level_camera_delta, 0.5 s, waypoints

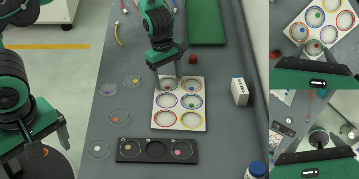R -211 560 375, 0 100 0, -75 0 -66, 110. L 62 836 860, 14 97 -21, -85 0 -53, 74. Camera 1685, -4 71 70, 100 6 0

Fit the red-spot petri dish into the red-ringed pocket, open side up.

R500500500500500500500 L500503500500500500482
